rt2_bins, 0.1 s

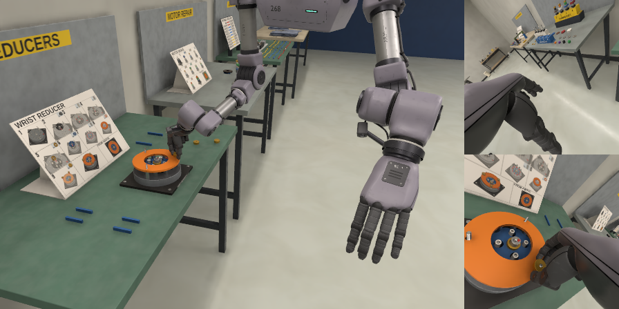R 294 -331 94, -1 0 -100, -35 -94 0, 24, tips 18 27 125, 22 66 126, 5 68 126, -12 43 56, -28 40 51. L 593 425 300, 0 0 -100, -100 0 0, 96, tips 15 12 123, 26 -105 124, 5 -106 125, -16 -106 122, -40 -102 103. Base. Camera 1125 490 692, -73 -50 -46, -57 82 3

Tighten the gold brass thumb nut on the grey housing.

0 128 128 128 128 128 168 176 128 128 128 128 128 128 128 128 128 128 128 128 128 128 128 128 128 128 128 128 128 0 128 128 128 128 128 128 128 128 128 128 128 128 128 128 128 128 128 128
